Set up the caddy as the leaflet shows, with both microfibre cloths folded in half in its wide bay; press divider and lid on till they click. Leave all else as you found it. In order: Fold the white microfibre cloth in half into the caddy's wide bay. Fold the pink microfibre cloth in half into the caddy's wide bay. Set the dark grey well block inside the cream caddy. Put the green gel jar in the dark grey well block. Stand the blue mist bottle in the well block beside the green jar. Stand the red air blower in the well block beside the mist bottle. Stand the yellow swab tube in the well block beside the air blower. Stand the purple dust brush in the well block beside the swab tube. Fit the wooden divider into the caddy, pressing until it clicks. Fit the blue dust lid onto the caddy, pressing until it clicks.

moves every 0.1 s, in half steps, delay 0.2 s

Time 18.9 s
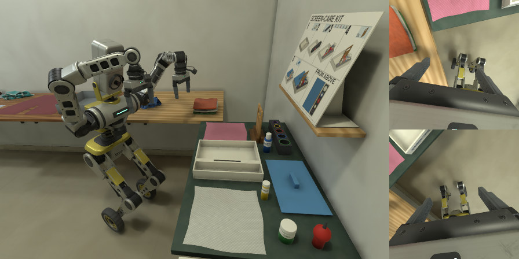C529 R441587453500600500447500415110e373550438 L480604536500600500447500415110e449562599

hold
R500496500 L500496500
R500484500e500484500 L500484500e500484500
R500470500e500468500 L500470500e500468500
R500458500e500458500 L500456500e500458500
R500448500e503458502 L500448500e499454497
R500448500e502458504 L500450500e499454497
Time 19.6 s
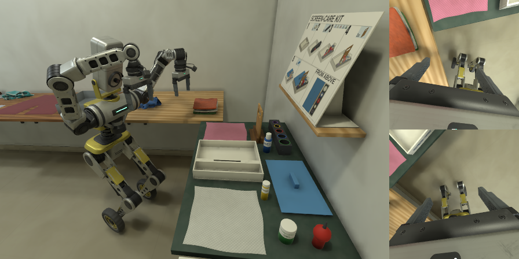C529 R441583453500600500447500415110e373547438 L480600536500600500447500415110e449559599

R500456500e502458501 L500456500e498458499
R500462500e500460500 L500460500e500460500
R500464500e500460500 L500462500e500460500
R500460500e500460500 L500462500e500460500
R500460500e500460500 L500462500e502460501
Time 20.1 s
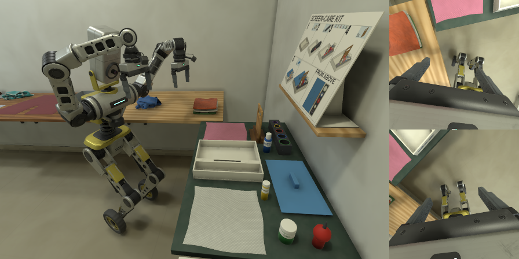C529 R441569453500600500447500415110e373533439 L480586536500600500447500415110e448545599

R500460500e500460500 L500460500e500460500
R500464500e498460499 L500462500e502460501
R500472500e498460496 L500472500e502462504
R500486500e498476496 L500486500e502478504
hold
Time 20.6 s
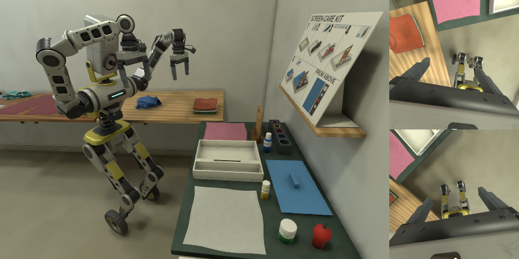C529 R441559453500600500447500415110e373522438 L480576536500600500447500415110e449534599

hold
hold
hold
R498508495500506500460 L508506514504492493460
R497522489502514501460e497508480 L518514533508484486460
R495538481501524503460e495516468 L533526563512474475460
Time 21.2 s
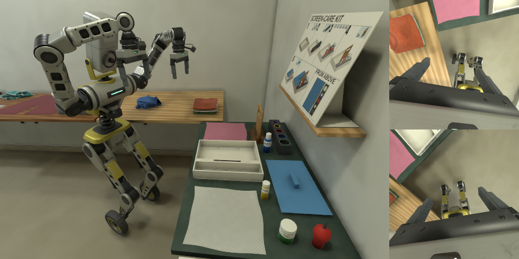C529 R441559453500600500447500415110e372522438 L480576536501600500448501415110e448534600

R492550473501532503480 L546536588517468466473
R492558470503536502500e489520462 L553540608520468461500
R493560468503538502500e490524457 L557540618524470458500
R493560468503538502500e493530455 L557540610523476460500
R492560470503538502500e491528458 L554540600520484461500
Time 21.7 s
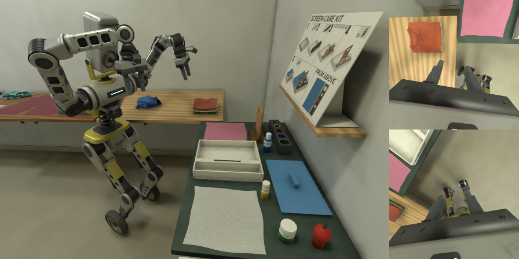C529 R439571446498600502426500432050e370527428 L491584558526595517475524406050e443542613

R492560470503538502500e490526465 L555540582516490461500
R493560468503538502500e491530463 L557540565511496460500
R494562469503538502500e492530466 L566544542504504461500
R493562471503538502500e492532466 L571548517497514461500e487548527
R493560471503538502500e490536465 L571554492491522463500e484524516
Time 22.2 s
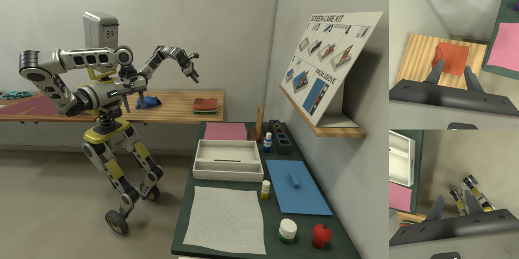C529 R437586439498600506408500460050e368533419 L505594579553578533496541409050e442556624

R493558468504538500500e488540464 L566556469487530467500
R494560469503538499500e487540465 L555556439485538473500
R495560472503538499500e488536472 L543554416484542475500
R495560472504538500500e488540472 L527554391485546478500
R493558471504538500500e486542472 L513550372486550480500
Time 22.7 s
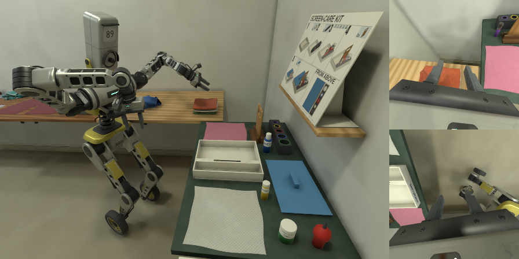C529 R436603430500599510400500495050e365543410 L523608574580560511488534407050e441566628

R495556472503534499500e486544472 L498542361487552479500
R496552475503530499500e488540477 L488534360490552478500
R497538480503524499500 L477526358494554478500
R496524486500516500500 L467520359499556474500
R498512495 L458512363504558468500
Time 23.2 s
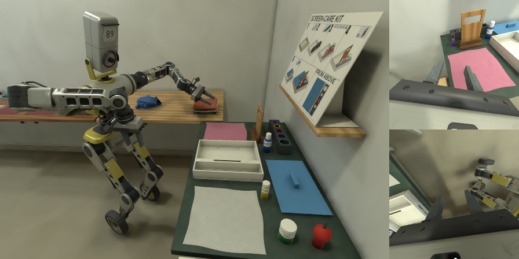C529 R434618423504599513404500528050e362554403 L525620540585542467453529416050e452585625

R499506497500502500500 L451506364507560463500
L444498364511562453500
L438492370512562447500
L435488383513560441500
L435486396511558435500
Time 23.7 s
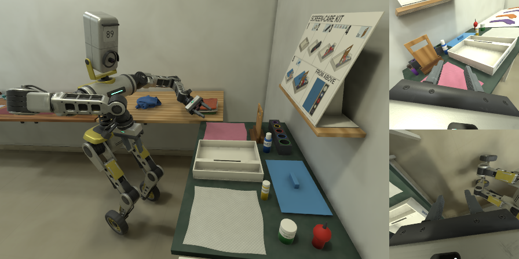C529 R434622421505599513407500536050e361556402 L513623503565520426429551452050e460608613

L433486411512558433500
L432490425512556433500
L433492439511556432500
L435496449510556434500
L433500460511556435500
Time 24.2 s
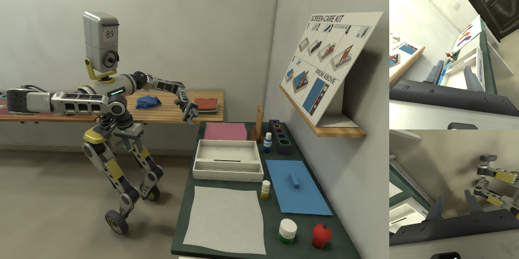C529 R434622421505599513407500536050e361556402 L495619476523503403458590493050e467614600

L432502470513558436500e530472459
L433502480515558437500
L436504487518558436500
L439504493519556437500
L444504501523556439500
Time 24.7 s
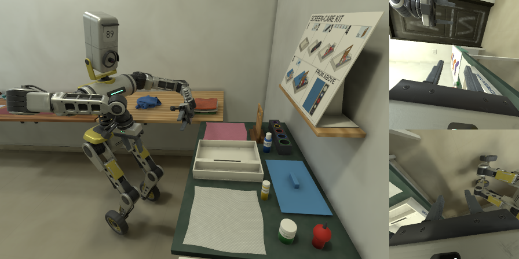C529 R434622421505599513407500536050e361556402 L475619466470518406526596511050e477605586

L449506505526556439500
L456506509528552438500
L463506513531550437500
L468506516532550435500
L472504516532548435500
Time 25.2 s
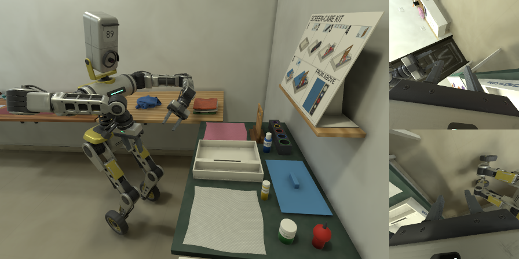C529 R434622421505599513407500536050e361556402 L462621466452557434575567503050e482592575

L476502518534546436500
L482500520532540440500e487426430
L487500515527534449500e482434439
L491500511521526463500
L493500508515516478500
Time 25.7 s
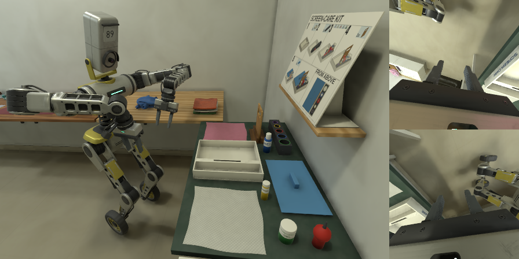C529 R434622421505599513407500536050e361556402 L455622472482596477596512474050e481569553

L497500505506508490500
L499498502502502497500
L500500500501500498500
hold
hold
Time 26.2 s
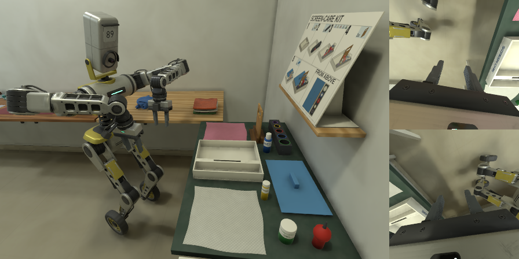C529 R434622421505599513407500535050e361556402 L454622473495599487594500465050e479566549

hold
B502500500
B509500501
B520500502
B531500503
B540500504
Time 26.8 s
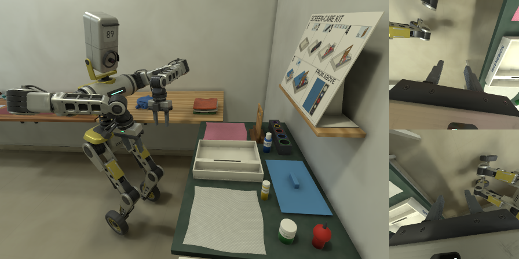C529 R436622420505599513406500535050e365556400 L456621472496599487594499465050e483566547

B547500504
B554500505
B560501506
B565501506
R502500501 B567500506
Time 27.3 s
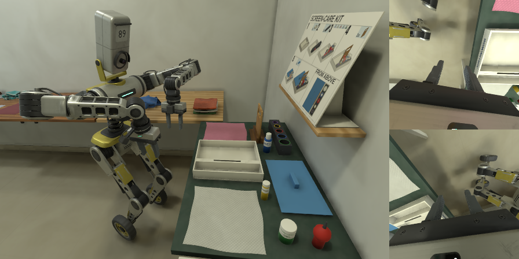C529 R456622410505599513406500534050e383556389 L475622462496599487594499466050e499566538

B567500507
B566500507
B564501506
B561501505
B555500505
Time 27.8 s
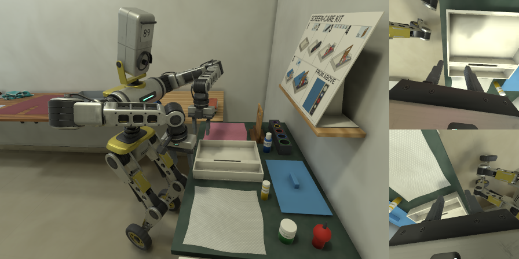C529 R490622393504599513405500532050e418556371 L508622446496599487595500468050e530566522

B548500505
B539500504
B530500503
B521500502
B511500501
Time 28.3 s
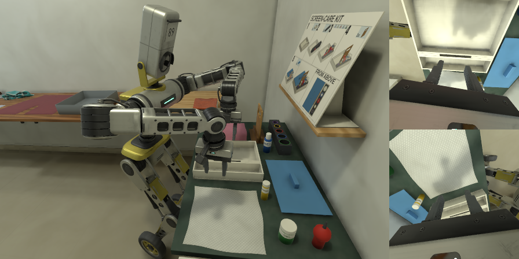C529 R517622381504599514405500530050e445556357 L534622434496599487595500470050e554566511

B502500506
B499500521
B499500538
R503500502 L503500502 B500500548
B501500546
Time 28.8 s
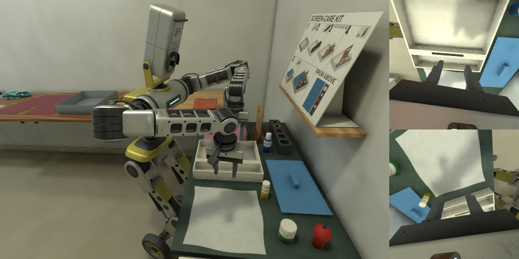C529 R525622381504599514403500526050e457556355 L540622435497599487597499474050e557566515

B501500532
B501500514
R498502496 L498500496
hold
R500500500
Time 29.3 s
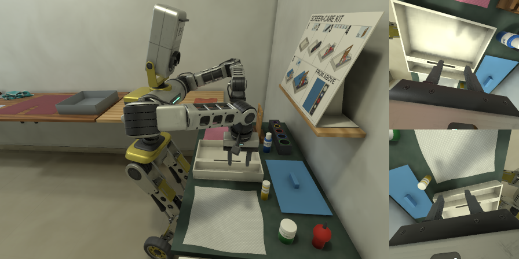C529 R537622391502599514401500514050e470556356 L545622446498599486599500486050e553566525

hold
hold
hold
R494506485 L494506485
R487512467e482524483 L488512468497500501500
